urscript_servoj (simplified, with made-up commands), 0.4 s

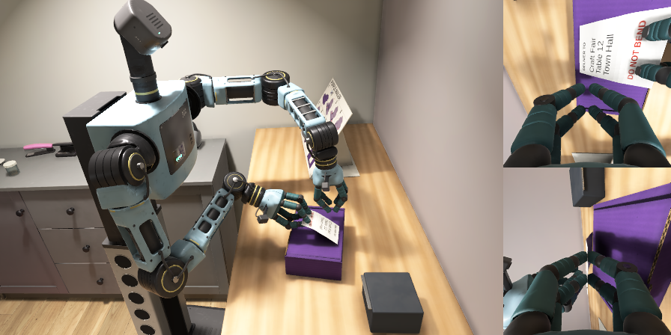R joints 11 15 -62 119 -44 -82 -116, 455 -20 984, 91 -4 -41, -41 2 -91, 0, tips 18 -5 131, 19 6 130, -19 6 129, -19 -6 129. L joints 89 20 -98 84 -97 77 -117, 527 44 985, 14 -1 -99, -99 4 -14, 4, tips 19 10 131, 19 -10 131, -19 -10 131, -19 10 131. Torso joints 771. Base. Camera 526 -848 1643, -21 84 -51, 98 19 -9
right: servoj([0.1875, 0.2556, -1.0873, 2.0731, -0.7601, -1.4269, -2.0235])
right: rq_move(255)
right: set_thumb([0.018, -0.005, 0.131])
right: set_index([0.019, 0.006, 0.130])
right: set_middle([-0.019, 0.006, 0.129])
right: set_ring([-0.019, -0.006, 0.129])
left: servoj([1.5550, 0.3473, -1.7181, 1.4626, -1.6921, 1.3491, -2.0438])
left: rq_move(245)
left: set_thumb([0.019, 0.010, 0.131])
left: set_index([0.019, -0.010, 0.131])
left: set_middle([-0.019, -0.010, 0.131])
left: set_ring([-0.019, 0.010, 0.131])
set_torso([0.771])
set_base([0.000, 0.000, 0.0000])

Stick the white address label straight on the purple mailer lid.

right: servoj([0.1479, 0.2660, -1.1241, 2.0089, -0.8247, -1.3956, -1.9314])
right: rq_move(254)
right: set_thumb([0.018, 0.003, 0.126])
right: set_index([0.019, -0.007, 0.124])
right: set_middle([-0.019, -0.003, 0.124])
right: set_ring([-0.019, 0.003, 0.124])
left: servoj([1.5004, 0.1037, -1.7031, 1.1820, -1.6356, 1.3797, -2.1005])
left: set_index([0.019, -0.011, 0.131])
set_base([0.000, 0.000, 0.0001])
